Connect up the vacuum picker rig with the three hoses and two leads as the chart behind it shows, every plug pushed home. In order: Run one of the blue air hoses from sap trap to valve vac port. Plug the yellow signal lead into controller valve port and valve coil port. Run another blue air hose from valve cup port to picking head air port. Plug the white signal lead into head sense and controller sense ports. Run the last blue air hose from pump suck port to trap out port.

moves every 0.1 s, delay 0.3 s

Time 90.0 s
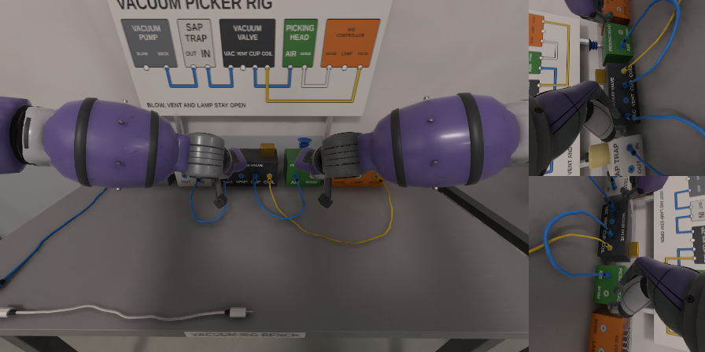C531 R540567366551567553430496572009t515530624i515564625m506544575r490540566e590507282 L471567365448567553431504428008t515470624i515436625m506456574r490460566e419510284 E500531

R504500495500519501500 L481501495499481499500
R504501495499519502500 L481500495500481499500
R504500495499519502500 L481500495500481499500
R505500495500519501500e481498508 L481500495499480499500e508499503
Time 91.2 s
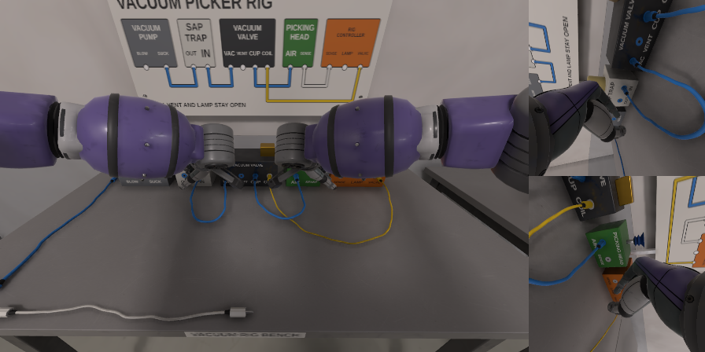C531 R546568358569572504499496600009t515530625i515564625m506544575r490540566e574513291 L449568357430572503500505400009t515470624i515436625m506456574r490460566e425511287 E500531

B498501500
B494505500
R500499499 B489510500
B483515500
B477519500
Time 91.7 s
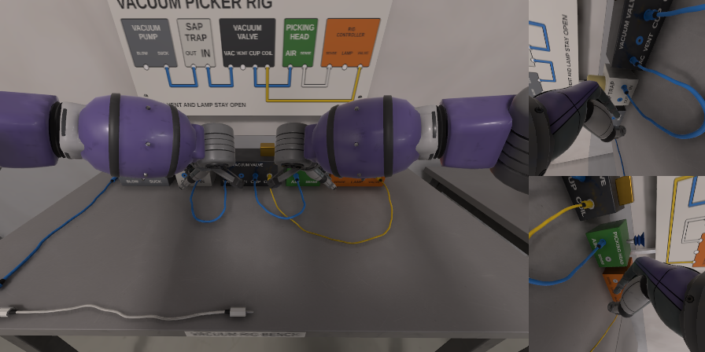C531 R546568358569572504499496600009t515530625i515564625m506544575r490540566e573513291 L449568357430572503501504400009t515470624i515436625m506456574r490460566e425511287 E500531

B472523500
B467528499
B464531499
L499500500 B460534500
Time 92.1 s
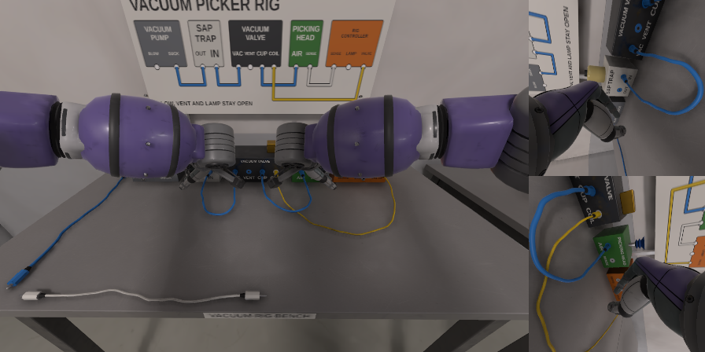C531 R546568358569572504499496600009t515530625i515564625m506544575r490540566e574513291 L449568357430572503501505400009t515470624i515436625m506456574r490460566e425511287 E500531

B458535500
B456536500
B456537500
B456537500
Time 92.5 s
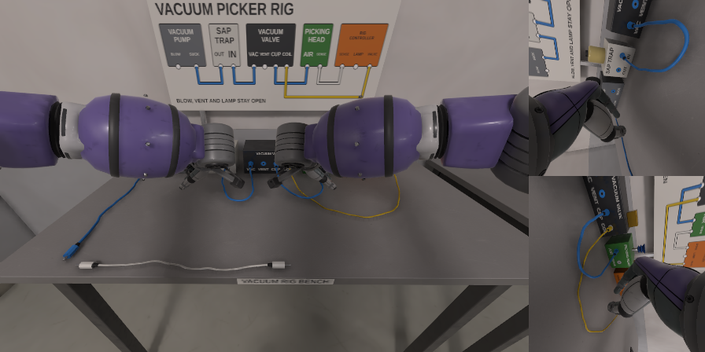C531 R546568358569572504499496600009t515530625i515564625m506544575r490540566e575513293 L449568357430572503501505400009t515470624i515436625m506456574r490460566e427511289 E500531

B457536499
B459534499
B461532500
B465530500
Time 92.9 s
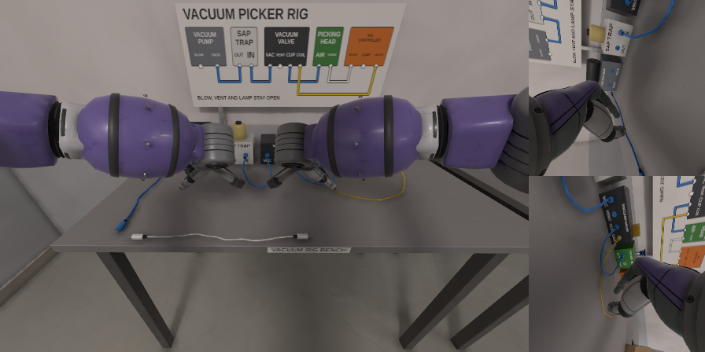C531 R546568358570572504499496600009t515530625i515564625m506544575r490540566e576513293 L449568357430572503501505400009t515470624i515436625m506456574r490460566e427511290 E500531

B469526500
B474522500
B479518500
B484513500
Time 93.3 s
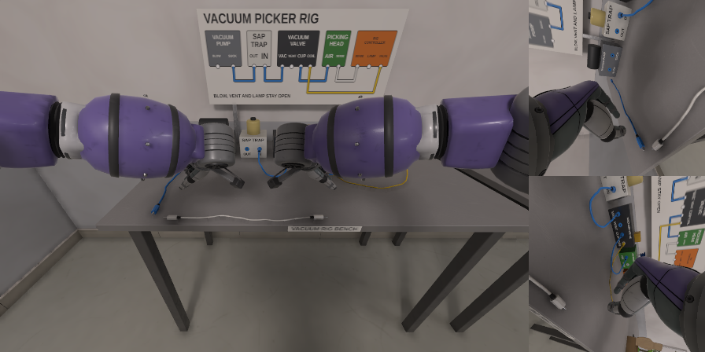C531 R546568358570572504499496600009t515530625i515564625m506544575r490540566e575513293 L449568357430572503500505400009t515470624i515436625m506456574r490460566e427511289 E500531

B490508500
hold
hold
hold
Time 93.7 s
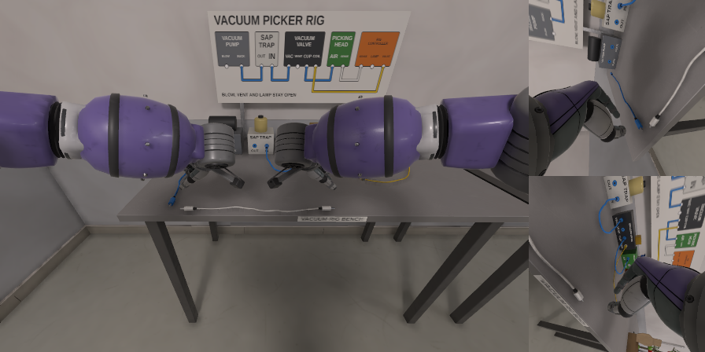C531 R546568358570572504499496600009t515530625i515564625m506544575r490540566e574513291 L449568357430572503500505400009t515470624i515436625m506456574r490460566e426511287 E500531

R500509500500500498500 L500509501500500502500
R499519500500500497500 L500519501500500503500
R499529501500500495500 L501528502500500505500
R499534502500501494500 L502534502500499506500
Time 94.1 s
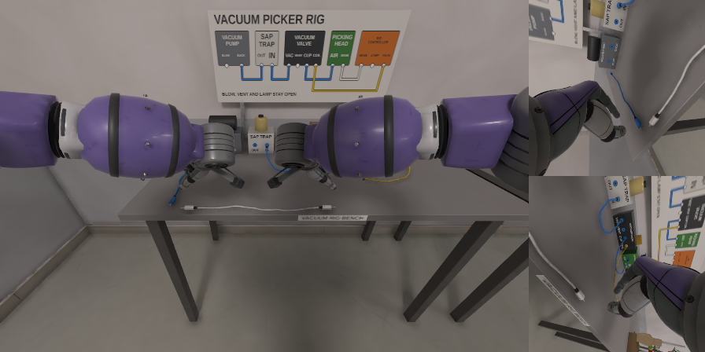C531 R546568358570572504499496600009t515530625i515564625m506544575r490540566e573513291 L449568357430571503501505400009t515470624i515436625m506456574r490460566e425511287 E500531

R499537501500501495500e486519507 L501537501500500505500e515519509
R499534500501500497500 L500534500500500503500
R499525499501499498500 L500525499500500502500
R500514500 L501514500
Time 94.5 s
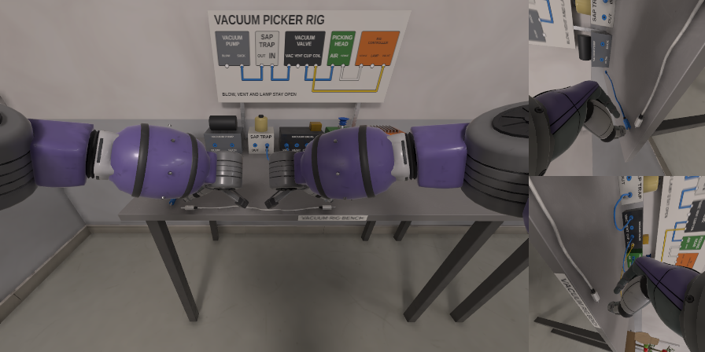C531 R546581358575566503499496600009t515530625i515564625m506544575r490540566e570520293 L449581358425566502501504400009t515470624i515436625m506456574r490460566e429518290 E500531

R500507500500500500500 L500507500
R500504500 L500504500
Lt501501501
hold
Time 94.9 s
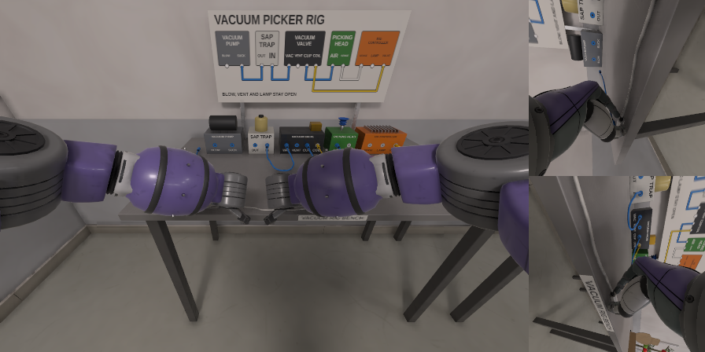C531 R546590358577564504499495600009t514530624i515564625m506544575r490540566e566526295 L449590358423564502501504400009t514470624i515436625m506456574r490460566e433524293 E500531

Rt503499500 Lt503501501
hold
Rt503501500i500499500 Lt503500500
Rt502504499i500498499m500500499 Lt503495499i501504499m500500499
Rt503509498i501493498m500500497r500500498 Lt503491498i501509498m500500497r500500497
Rt503512497i501490497r500500497 Lt503488497i502511497
Rm500500497 Lm500500497r500500497
Rm500500497r500500497 Lt502492498i501508498m500500497r500500497
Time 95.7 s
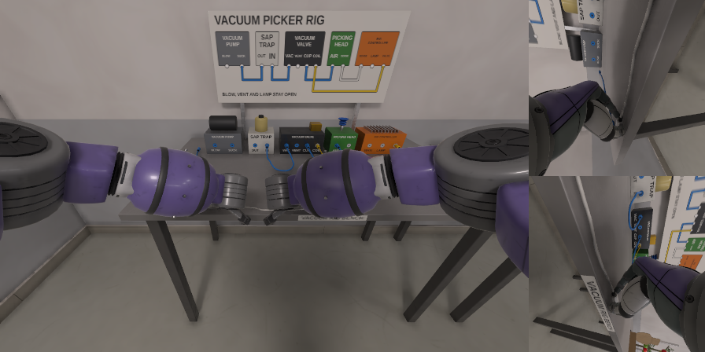C531 R546590358577564504499495600009t513530624i515563625m506544574r490540566e566526295 L449590358423564502501504400008t513470624i515437625m506456574r490460566e433524293 E500531

Rm500500497r500500497 Lm500500497
Rm500500497 Lm500500497r500500497
Rm500500497r500501497 Lt502492498i502509497m500500497r500499497
hold
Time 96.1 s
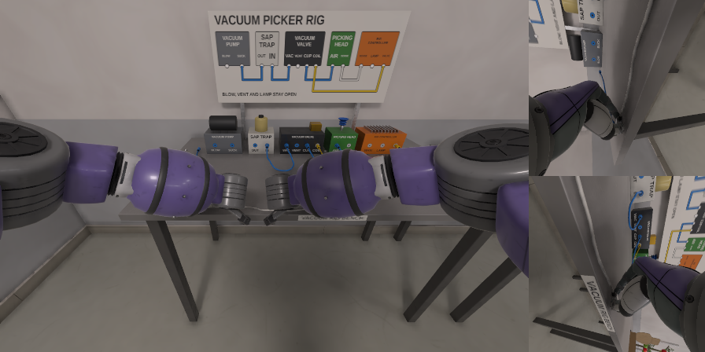C531 R546590358577564504499495600001t514536623i516559624m506544570r490540562e566526295 L449590358423564503501505400001t514464623i516441625m507456570r490460561e433524293 E500531

Ri501493498m500500497r500501497 Lm500500497r500499498
R500500500t502509498i501491498m500500497r500501497 L500501499t502489497i502512496m500500497r500499498
R500491499499499500500t503512496i502489496m500500497 L500492499499501500500t502487496i502514495
R499480499499496500500t502510497i502491497m500501498r500501498 L500481499499504500500t502486495i502515494m500499498r500499499
R498468499500491500500t501506499i501494499m500501498r500501499e514477494 L501468499500509500500t501490497i501510497r500499499e485477492
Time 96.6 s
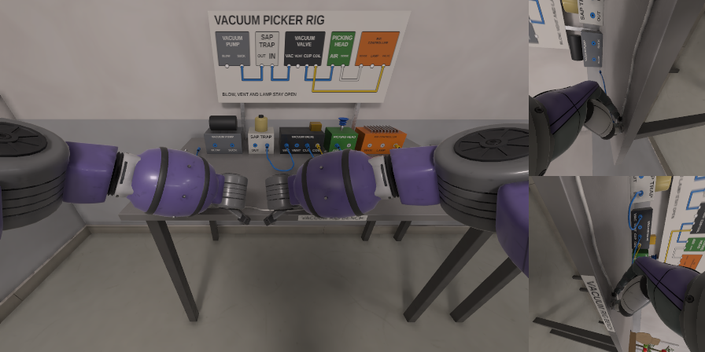C531 R546590358577564504499495600001t514536623i516559624m506544567r490541559e566526295 L449590358423564503501505400000t514464623i516441625m507456566r490459558e433524293 E500531

R498463498500486500500t500504499i500496499e521471490 L503463498500515500500t501495499i501505499e479471486
R497466497500482500500t501504499e524473487 L503466497500518500500
R496472498500481500500t501505499i501494498m500500501r500500501 L503472497500518499500t501494498i501507498
R497478498500481500500 L503478498500518499500t501494498i501506498e471495484
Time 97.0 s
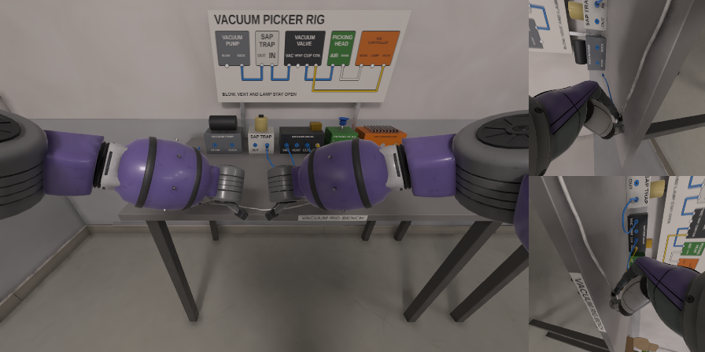C531 R545582358576564509492496600001t514536623i516559624m506545563r490543556e570521293 L450583358424564508494504400001t514464624i516442625m507455563r490458556e429519290 E500531

R498481498500483500500 L503481499500518500500e473500485
R498487499500487500500t501507498i501493498 L502487499500513500500t501493498i501507498e481498488
R499492499500491501500t500506498i500494498 L501491499500509500500t501494498i500506498e487498491
R500497500 L501497500r500500501
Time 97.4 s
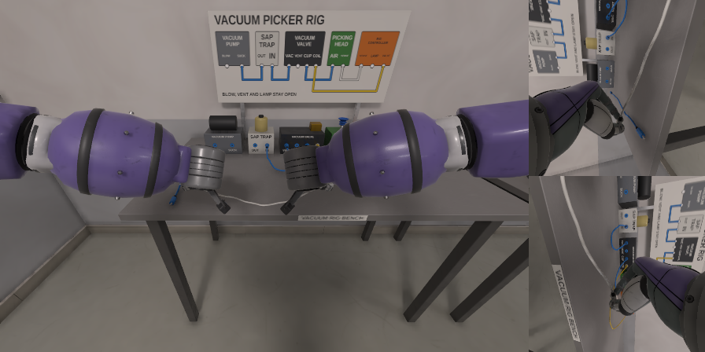C531 R544570358571564530465496594002t514536624i516559625m506545563r490543556e580511288 L451570358429564528467505406002t514464624i516441625m507455563r490457556e418511284 E500531

Li501506498m500500501
hold
hold
hold
